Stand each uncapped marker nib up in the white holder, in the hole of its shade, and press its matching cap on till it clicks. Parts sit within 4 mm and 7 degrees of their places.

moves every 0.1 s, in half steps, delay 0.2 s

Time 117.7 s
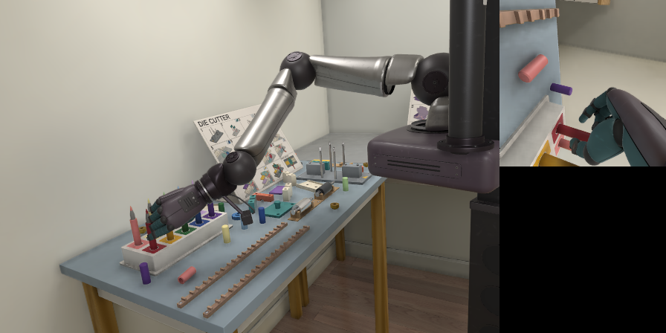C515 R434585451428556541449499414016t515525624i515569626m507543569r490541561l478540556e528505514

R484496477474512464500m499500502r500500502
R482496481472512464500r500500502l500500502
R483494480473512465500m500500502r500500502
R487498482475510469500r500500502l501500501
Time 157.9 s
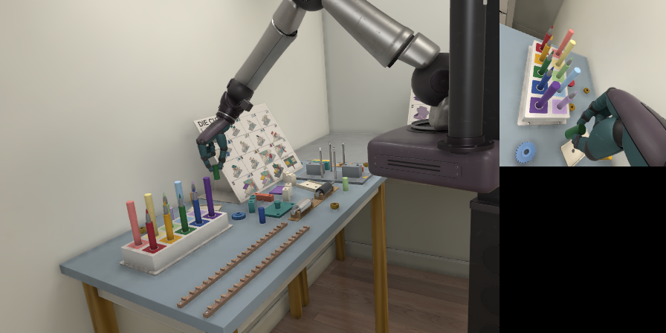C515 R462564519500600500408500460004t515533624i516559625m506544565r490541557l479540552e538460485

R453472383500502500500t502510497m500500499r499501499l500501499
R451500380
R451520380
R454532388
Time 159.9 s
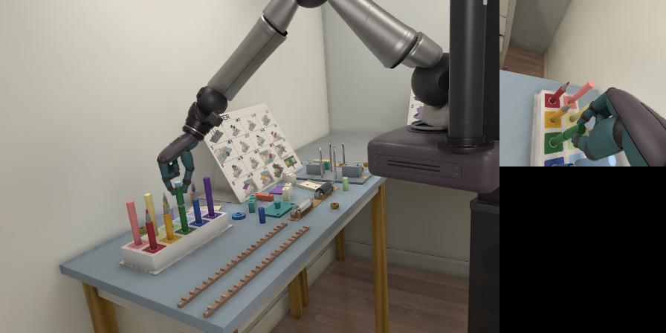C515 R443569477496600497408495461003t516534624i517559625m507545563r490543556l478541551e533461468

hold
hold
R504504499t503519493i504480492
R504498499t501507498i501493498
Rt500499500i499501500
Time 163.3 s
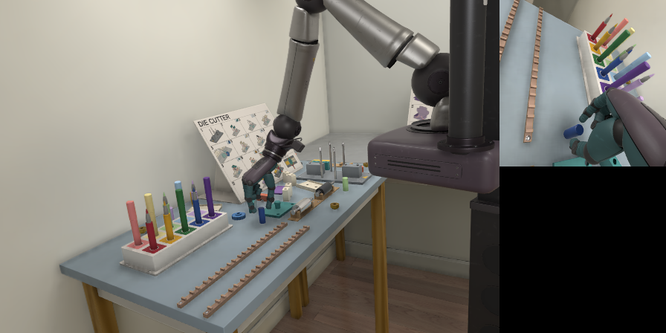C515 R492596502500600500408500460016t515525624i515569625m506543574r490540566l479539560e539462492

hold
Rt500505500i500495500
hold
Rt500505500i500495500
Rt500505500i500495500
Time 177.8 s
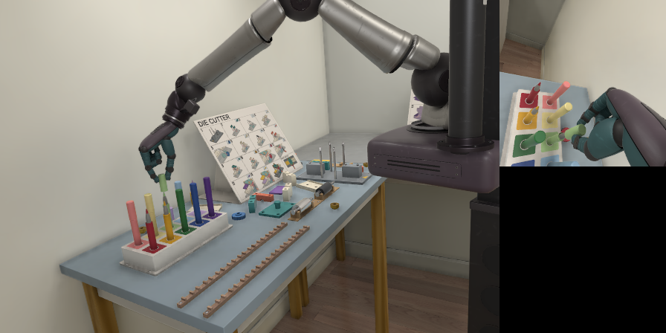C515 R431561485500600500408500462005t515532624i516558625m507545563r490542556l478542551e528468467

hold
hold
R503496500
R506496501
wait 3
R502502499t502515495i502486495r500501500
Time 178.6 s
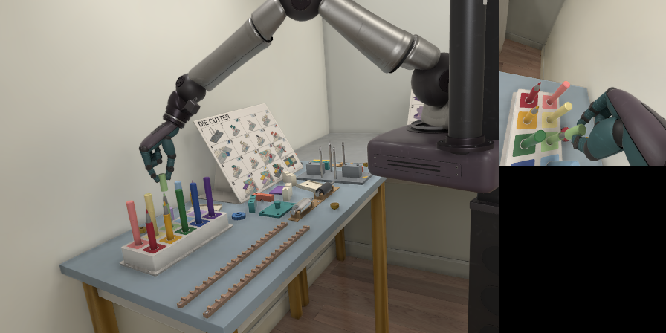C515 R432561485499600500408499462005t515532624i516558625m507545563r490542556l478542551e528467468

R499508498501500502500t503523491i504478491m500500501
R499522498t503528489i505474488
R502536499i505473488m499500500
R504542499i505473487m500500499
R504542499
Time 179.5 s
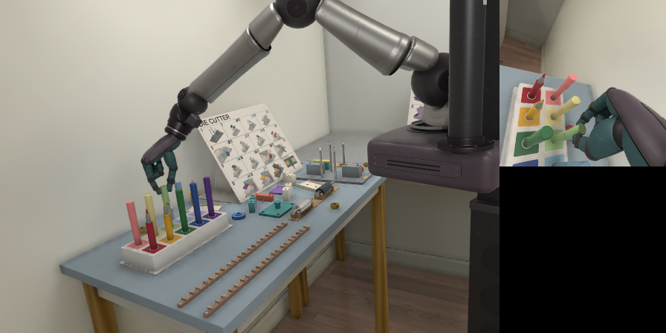C515 R431569485499600501408499462004t514533624i517558626m507545563r490543556l478542551e525471469

Rt505527488r499500499
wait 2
R506504501t503514496i502486495
R506498501t500500501i500499500r501500500
R506496501t500498500i500502500
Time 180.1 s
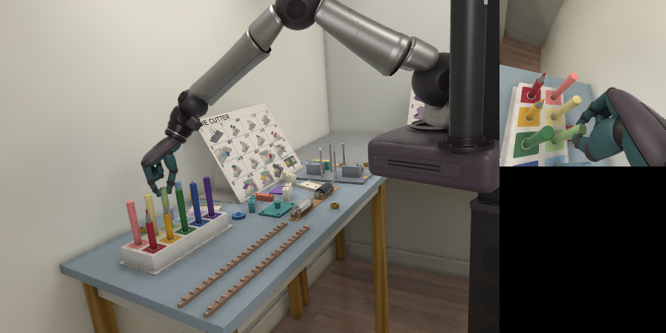C515 R431570485498600501408499462003t514533623i517558625m507545563r490543556l478542551e525472470

R504494499t500497500i499504500
R504480499t500492499i499510499m500500502r500499502l500499501
R502464506t500492500i498511499m500499507r500499504l501497503e505490489
R496450532500506500500t501496500i499507500m500498507r500497505l500499504
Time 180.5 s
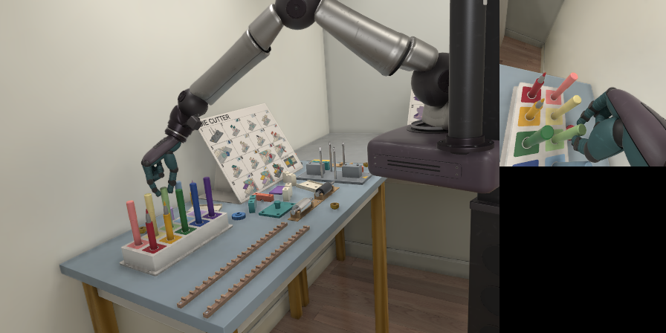C515 R431570485499600501408499462008t514530624i517561626m507545563r491543556l478542551e525471470

R490448561500514500500i499502500m500499507r500499506l500499503
R482466592500522500500m499500505l500501504
R479492611499526498500r499500504l501499504
R478530614499526498500l501499504
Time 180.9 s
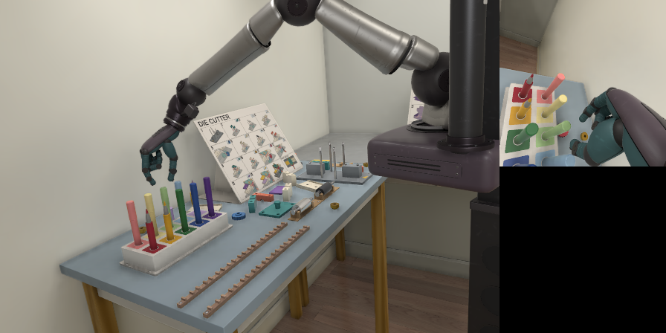C515 R430562491499600501406499466017t515524624i515569625m507543571r491540562l478540555e526470469

R480558606499526498500m500500502r500500502
R483582593500522500500e465582545
R484594583500520500500r500500501e470588541
R488598573501518502500e472588540
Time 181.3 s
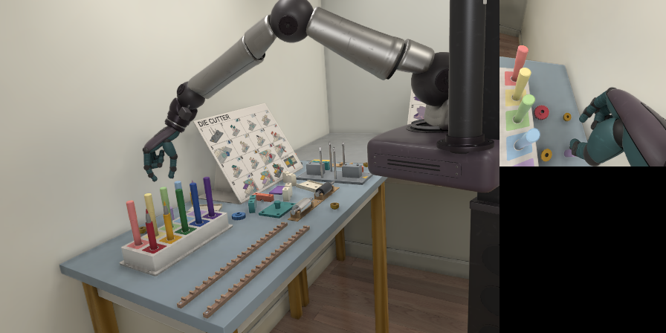C515 R426568510500600500402500481017t515524624i515569625m506543574r490540565l479539559e522477477

R490592561501516502500e477584536
R495576541501512502500
R498558521500508500500
R500534507
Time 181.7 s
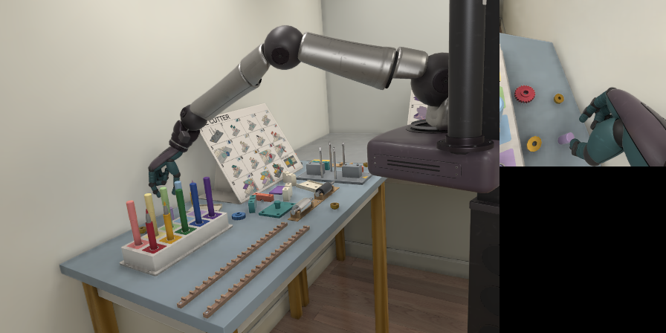C515 R423584522500600500400500491017t515524624i515569625m506543574r490540566l479539559e518492484

hold
R503502500
hold
hold
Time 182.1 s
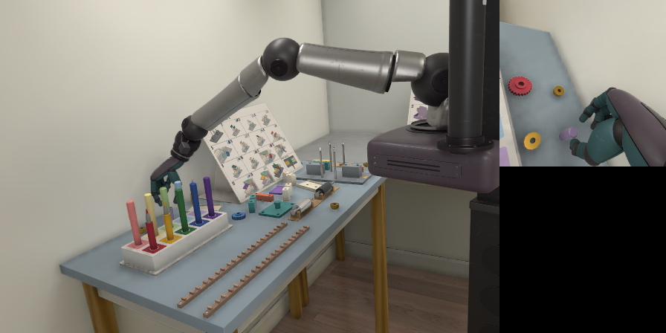C515 R423590524501600500400501493017t515524624i515569625m506543574r490540566l479539559e516498486

R504512499
R504526499
R504536499
R504534499
R503522498
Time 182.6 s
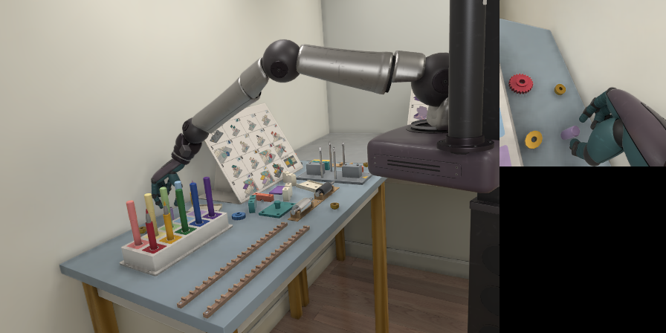C515 R423593524501600500400501493017t515524624i515569625m506543574r490540566l479539559e516499486

hold
R503502500501500502500
R503498500
hold
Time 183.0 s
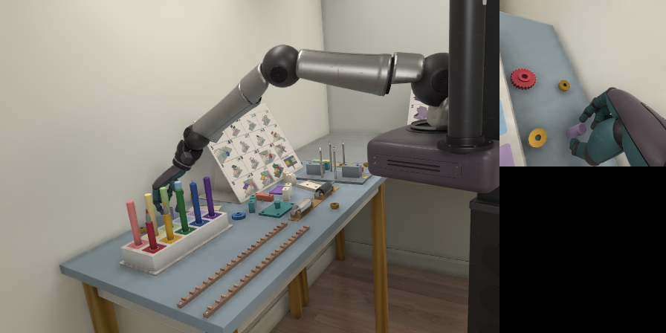C515 R423597524501600500400501493017t515524624i515569625m506543574r490540566l479539559e516502487

hold
Rt500504500i500496500
hold
hold
Rt500503500i500496500
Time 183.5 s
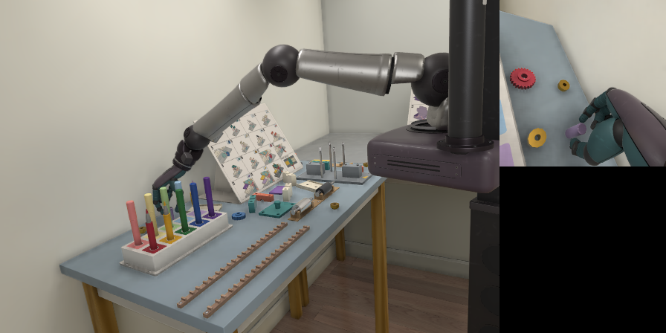C515 R423597524500600500400500493015t515526624i515568625m506543574r490540566l479539559e516502487

Ri500496500
Rt500503500i500496500
Rt500503500i500496500
Rt500503500i500496500
Rt500498500i500497500
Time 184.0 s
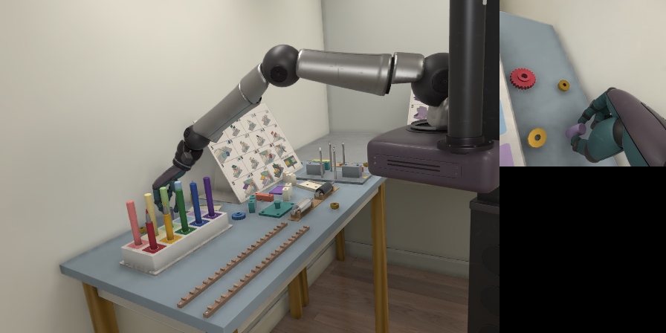C515 R423597524500600500400500493008t515530624i516563625m506543574r490540566l479539559e516502487

Rt500503499i500497499m500500499r500500499
Rt501508498i501493497m500500497r500500497l500500498
Rt501512497i501491497l501500497
R503486500m500500497r500500497
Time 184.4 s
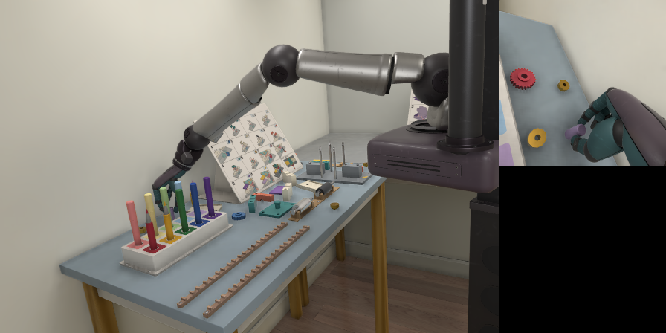C515 R423597524500600500400500493007t515529624i516560626m506543574r490540566l479539559e516502487

R503468500t501511497i501491497m500500497r500500497l501501497
R506438498m500500497r500500497
R511408492500498500500i502490497m500500497r500500497l500500498
R526388481500496500500m500500497r500500497l500500498e521412470
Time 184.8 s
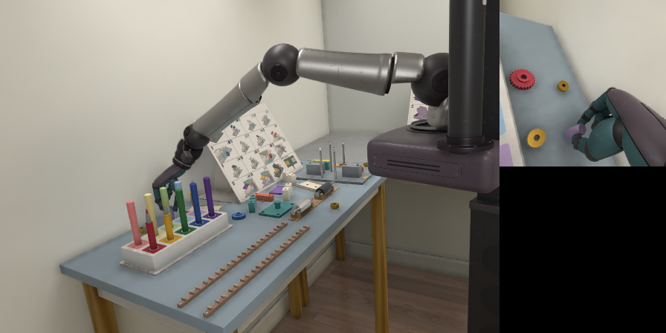C515 R423595524500600500400500493005t515532624i516559625m506544571r490540562l479539556e516501487

R544384468500494500500e531394461
R562386456500494500500m500500497r500501497l500501498e542384455
R571390451500494500500e552384455
R576404445500494500500t503511497m500500497l500501498
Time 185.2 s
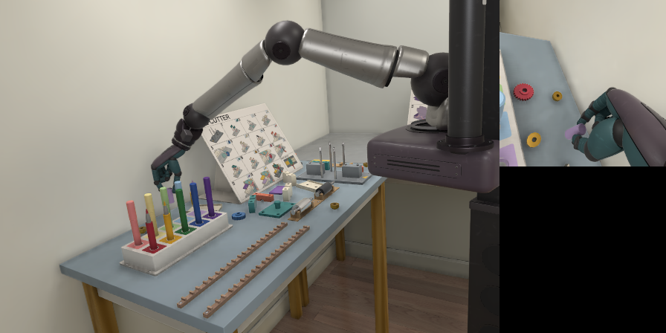C515 R426579521500600500400500492005t514532624i516559625m506544567r490540559l479540553e519487483

R580424443499494498500
R575452446i501491497m500501498r500501499l500501499
R562480456499496498500
R544498468
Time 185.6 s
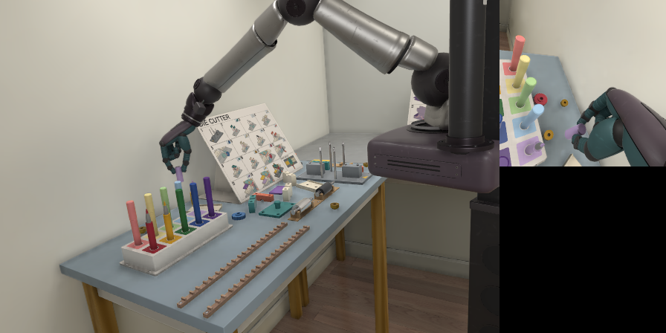C515 R438562512499600501401499488005t515532624i516559625m506544564r490541557l478541551e529467475

Rr499502499
hold
hold
hold
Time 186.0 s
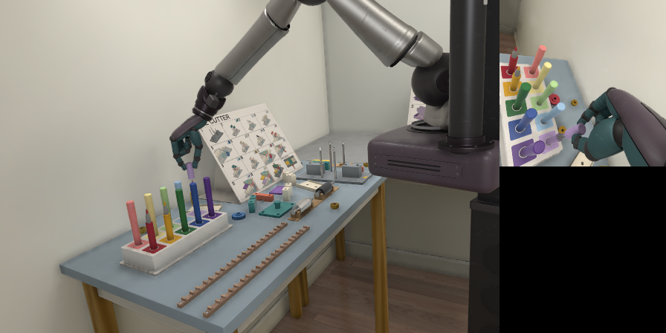C515 R446560506500600500401500487005t515532624i516559625m506545563r490542556l478542551e535459473

R503502500501500502500t502517494i502484494r500500501
R503510500501500504500t503526490i504476489
R503526500t504526489i505475488
R504538499t504526489
R504544499i505475488r500500499e484520512
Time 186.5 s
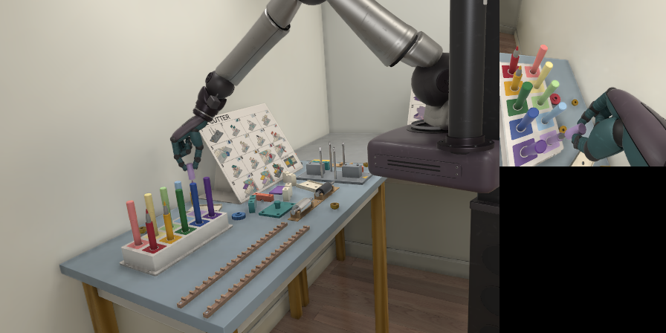C515 R446561506499600500401499487004t515533623i516559625m506545563r490543556l478542551e535459473

R503540498t504526490e484520509
R503532500e486518508
R503524500e489514508
R503516500e492510506
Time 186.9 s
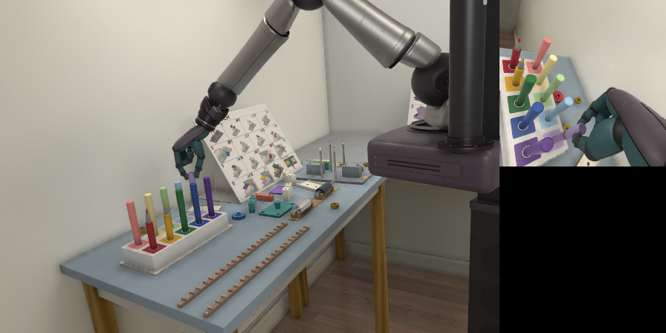C515 R447568506499600500401499487003t515534623i516559625m506545563r490543556l478542551e533462476

Re495506504
R504510499500500500500
hold
hold
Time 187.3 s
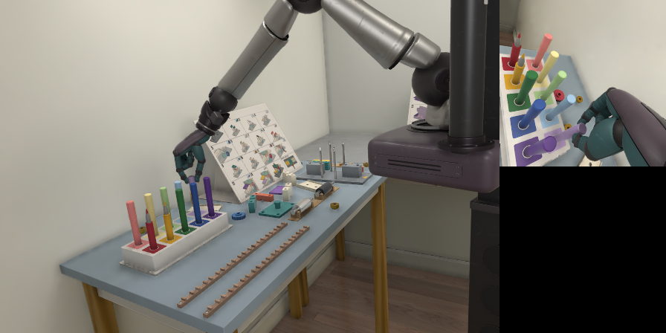C515 R446570506498600500401498487003t515533624i516559625m506545563r490543556l478542551e532463477

hold
R504504499t502514496i502487496
R504500499t500499500i500499500
R504498499t500498500i500502500
R504494499t500496500i500504500
R504478499t501493500i500508500m500500502r500499502l500499501
R502464506503500500500t500493500i499509500m500501504r500497503l501497503
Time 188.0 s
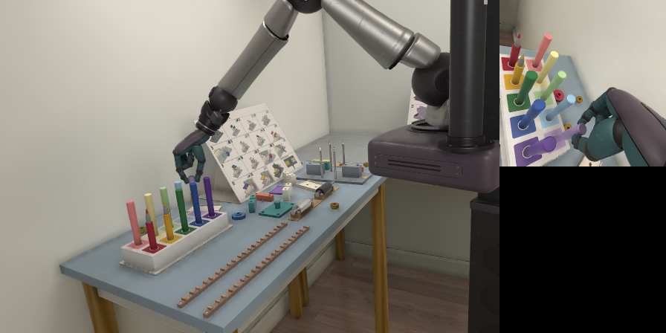C515 R446570506498600500401498487006t515531624i516560625m506545563r490543556l478542551e532463477

R496470535514502502500t500496500i499505500m500499504r500498506l501498505
R487494568527502503500m500499507r500499504
R481522597537504503500r500500503l500500502e472534505
R478542610541504502500m500501504r500500502l500501503e462550512
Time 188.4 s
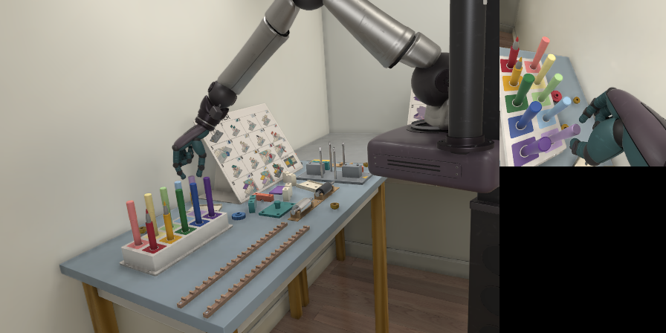C515 R446566508498600502401498487017t515525624i515569625m506545566r490540559l479539554e534461476

R477552615544506503500m500500502r500500502e461558521
R478554617545506505500m500500502r500500502e462562530
R478556617545506505500r500500502l500500502e465566537
R477556615545504505500m500500502r500500502e469570547
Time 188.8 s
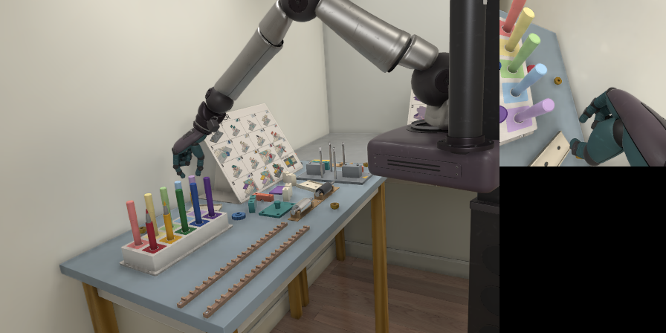C515 R442572526497597525401500489017t515525624i515569625m507544572r490540563l478540557e528468478

R477558608543504506500r500500502e475572557
R481558597541504505500l501499501
R487556568530504503500
R495550541521504502500e503548566
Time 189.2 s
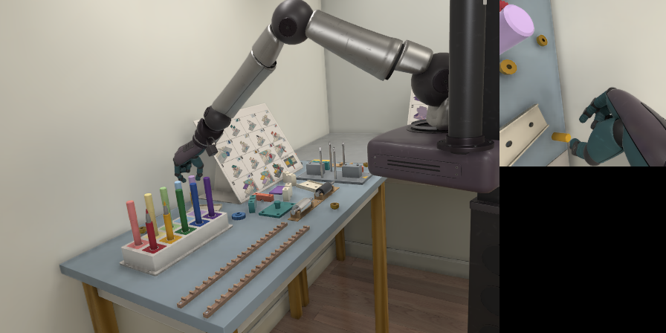C515 R438581547496587549400500492017t515525624i515569625m507544574r490540565l478540559e523480485

R498532514e504530544
Re503516525
Re501506509
R503500500e500504503
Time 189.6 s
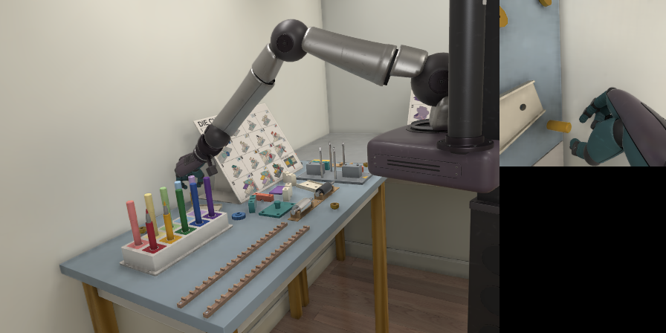C515 R437590556497579561400501494017t515525624i515569625m507544574r490540566l479539560e523488495

Re498504501
Re499502498
Re499502498
Re496504495
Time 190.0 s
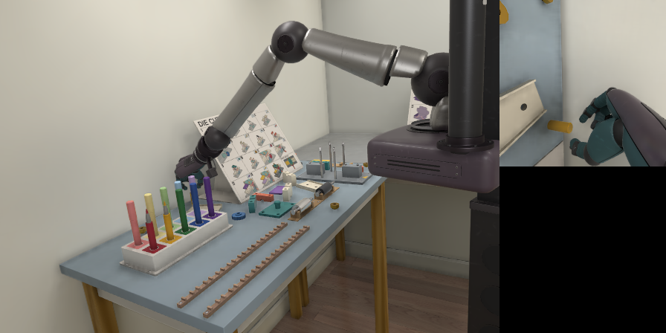C515 R436590557497579562400500494017t515525624i515569625m507544574r490540566l479539560e523488497

Re496504495
R504506499
R503518500
R503530500
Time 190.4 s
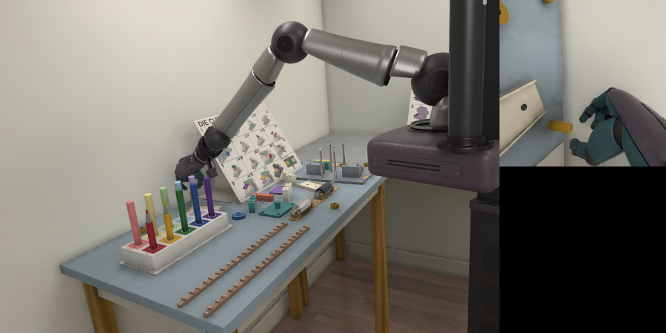C515 R436591556497579561400500494017t515525624i515569625m507544574r490540566l479539560e523489497

R503534500
R503528500
hold
R502504499500498503500
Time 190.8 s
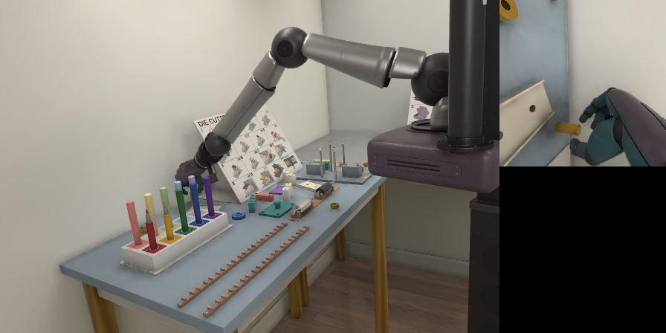C515 R436596557497579561400500494017t515525624i515569625m507544574r490540566l479539560e523492499

hold
hold
R504498499500500500500
hold
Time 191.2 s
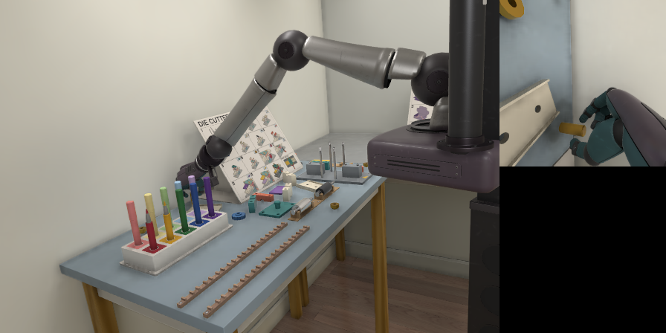C515 R436597557496579561400499494017t515525624i515569625m507544574r490540566l479539560e524493503

hold
hold
Rt500504500i500496500
hold
Ri500496500
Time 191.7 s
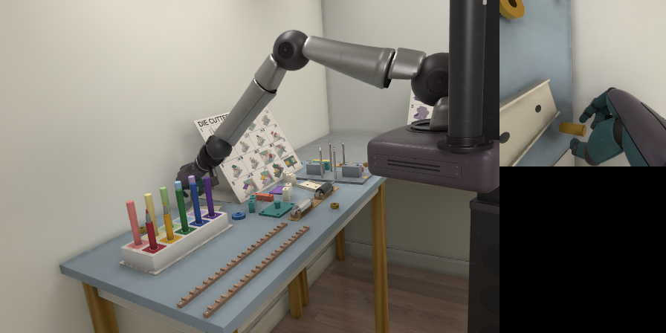C515 R436597557496579561400500494016t515525624i515569625m507544574r490540566l479539560e524493502

Rt500503500i500496500
Ri500496500
Rt500503500i501496500
Rt500503500i501495500
hold
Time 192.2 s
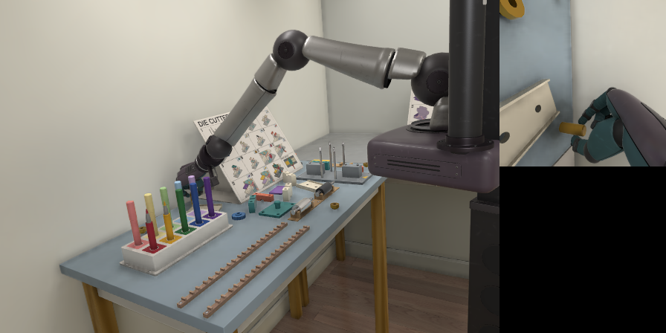C515 R436597557496579561400500494009t515530624i515563625m507544574r490540566l479539560e524493502

Rt500501500i500498499
Rt501506499i501494498m500500498r500500498l500500498
Rt501510497i501490496m500500497r500500497
Rt501511497l501500497
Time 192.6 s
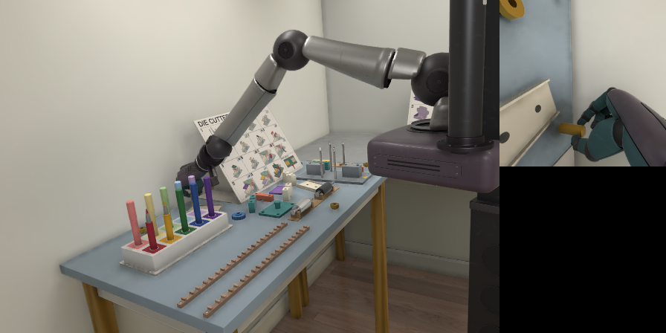C515 R436597557496579561400500494007t515530624i516561626m507544574r490540566l479539560e524493502

R503496500t501511497i502489497m500500497r500500497l501501497
R503478500m500500497r500500497
R503456500m500500497l501500498
R503430498m500500497r500500497l500500498e492456444
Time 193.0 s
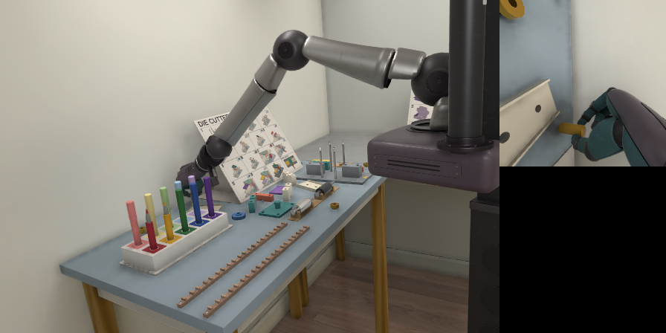C515 R436597557496579561400500494005t515532624i516559625m507544571r490540563l479539557e524493502

R505410496500502500500
R503394483m500500497r500501497l500500498
R503382466500504500500e478460346
R504388438m500500497r500501498l500501498e487464342
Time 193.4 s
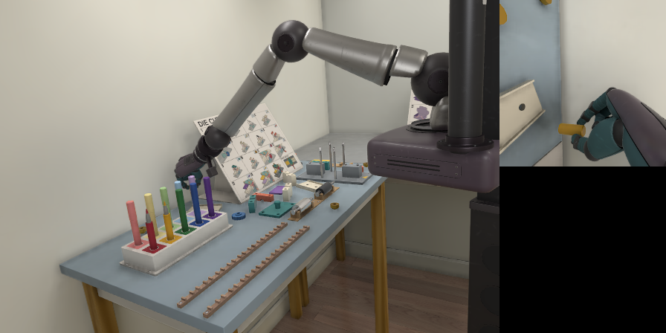C515 R436588557496579561400500494005t515532624i517559625m507544568r490540560l479540554e523487495

R505406410500504500500
R505428390m500501497r499501498
R505442380
R506452375r500501499l500501499
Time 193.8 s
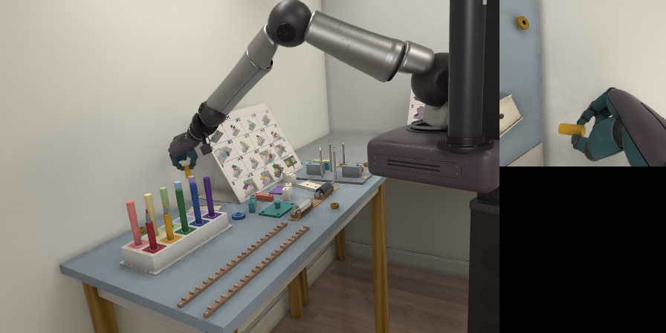C515 R436570547497579561400500495005t515532624i517559625m507544565r490541557l479541552e521479470

R507456372502504499500
R505460370e526530351
R504464369e532540356
R503470367500502500500e538544367
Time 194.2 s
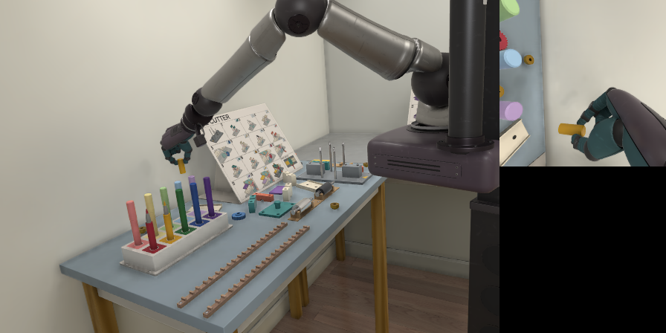C515 R436561527498579561400500496005t515532624i517559625m507545563r490542556l478542551e524477447

R503474367e542550376
R505480366500502500500
R504486364
R504490364500502500500
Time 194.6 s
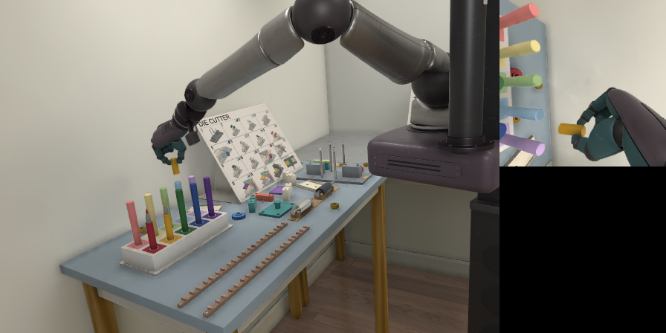C515 R436556504498579561400500498005t515532624i517559625m507545562r490542556l478542551e529483424

R504492364
R503502374500502500500
R504516389e537570439
R503532422500502500500e524562458
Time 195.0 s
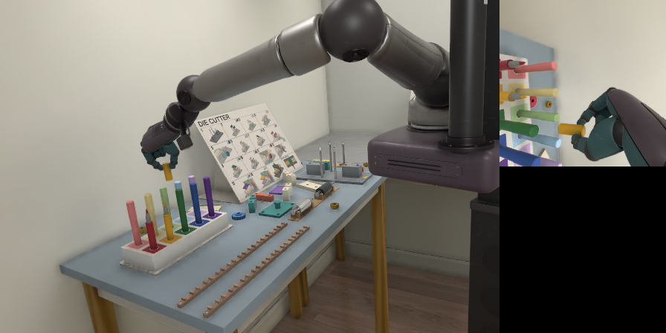C515 R436554481499579561400500498005t515532624i517559625m507545562r490542556l478542551e538492407

R503540456
R503534483t502511497r499501500
hold
R501508502
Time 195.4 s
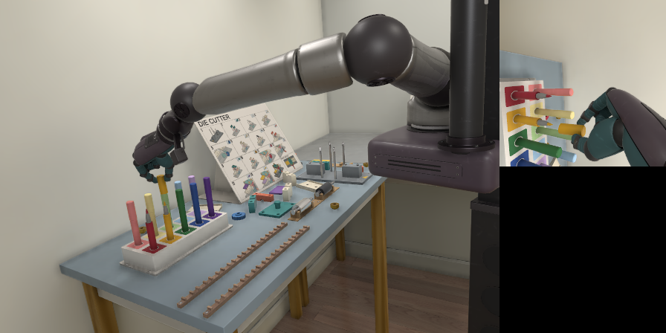C515 R435558465499579562400500499005t515532624i517559625m507545562r490542556l478542551e543501399

hold
hold
hold
hold
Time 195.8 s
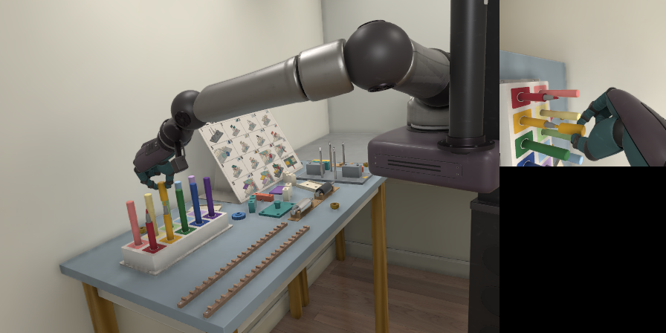C515 R436561465500579562400500500005t516532624i517559626m507545562r490543556l478542551e542503399

R502500503501500504500
R502506503500500507500t501517494i502483493m500500501
R502522503t503526490i504475488
R501536502i505474488
R501544502t502526489i505474488
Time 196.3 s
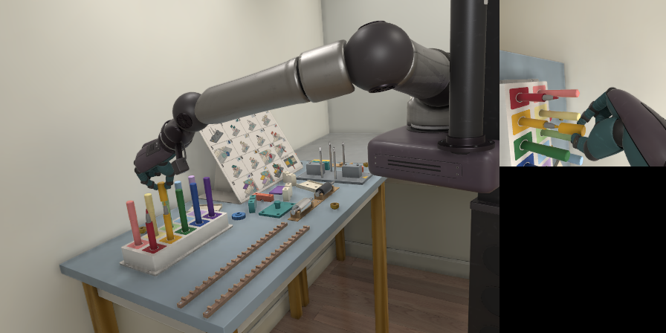C515 R435561465498579562400498500004t517533624i516559625m507545563r490543556l478542551e543503398

R501542502
R503534500m500500499
R503526500
R503516500
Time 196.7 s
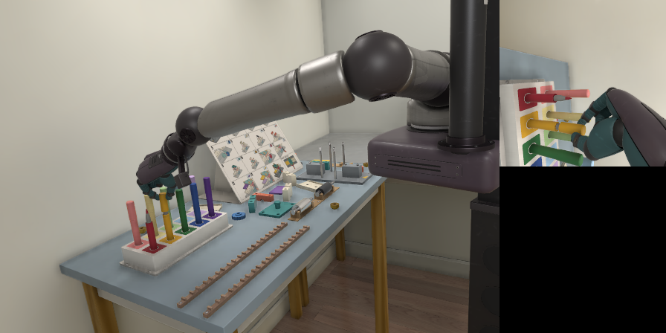C515 R435568465497579562400497500003t517534624i516559625m507545563r490543556l478542551e542506398

hold
hold
R501502502t502519493i504479491
R502498503t501506498i501493498
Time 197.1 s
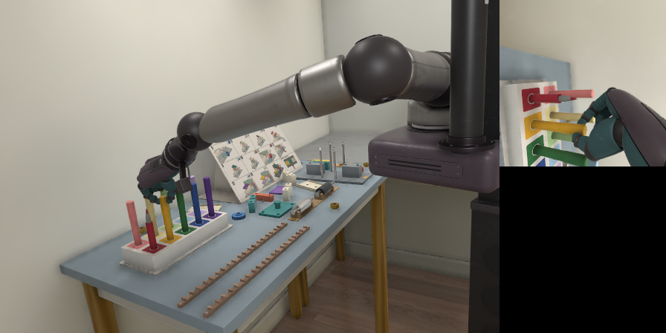C515 R435570465497579562400496499003t516534623i516559625m507545562r490543556l478542551e542508398

R502496503t500499500i500501500
R504494502t500497500i499503500
R504482502t500495500i499504500e502498499
R503466500t500492500i500508499m500499505r500499502l501498502e502494499
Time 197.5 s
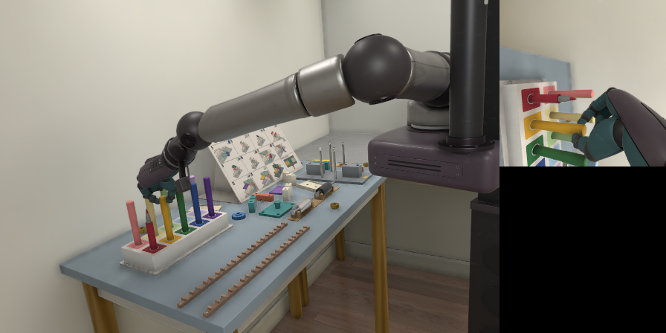C515 R435570465497579562400497500006t516533623i516561626m507545562r490543556l478542551e542507398

R503440500t499493501m500499504r500498506l501497503
R503420500t500496501i500504500m499499508r500499504l501498506
R503406500t500499501m499499507r500499503l500499504
R503408500m500500506r500500502
